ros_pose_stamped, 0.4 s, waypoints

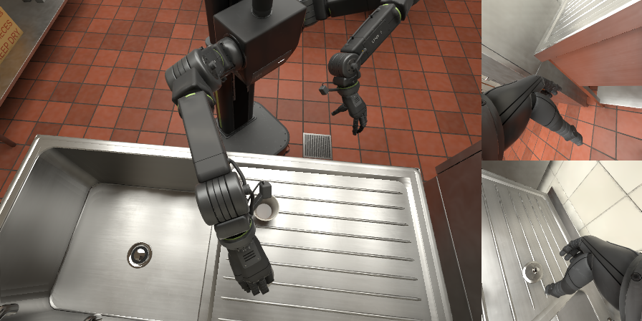R 611 -506 426, 0 0 -100, 98 -20 0, 60, tips 12 3 105, 18 76 105, 3 75 105, -11 76 102, -23 76 91. L 464 36 249, 0 0 -100, -100 0 0, 81, tips 13 10 103, 18 -89 104, 3 -90 105, -11 -90 102, -24 -88 86. Camera 623 -548 976, -34 27 -90, 63 78 -1
right_pose: {position: {x: 0.6112, y: -0.5058, z: 0.4255}, orientation: {x: -0.774, y: -0.633, z: 0.001, w: 0.001}}
right_gripper: {position: 0.0596}
right_thumb: {thumb_x: 0.0124, thumb_y: 0.0032, thumb_z: 0.1046}
right_index: {index_x: 0.0180, index_y: 0.0758, index_z: 0.1051}
right_middle: {middle_x: 0.0030, middle_y: 0.0749, middle_z: 0.1047}
right_ring: {ring_x: -0.0106, ring_y: 0.0761, ring_z: 0.1024}
right_little: {little_x: -0.0230, little_y: 0.0761, little_z: 0.0913}
left_pose: {position: {x: 0.4636, y: 0.0357, z: 0.2488}, orientation: {x: 0.707, y: -0.707, z: -0.002, w: 0.000}}
left_gripper: {position: 0.0806}
left_thumb: {thumb_x: 0.0126, thumb_y: 0.0103, thumb_z: 0.1033}
left_index: {index_x: 0.0177, index_y: -0.0890, index_z: 0.1043}
left_middle: {middle_x: 0.0033, middle_y: -0.0895, middle_z: 0.1052}
left_ring: {ring_x: -0.0105, ring_y: -0.0901, ring_z: 0.1021}
left_little: {little_x: -0.0237, little_y: -0.0879, little_z: 0.0857}

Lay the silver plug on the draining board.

finished: true
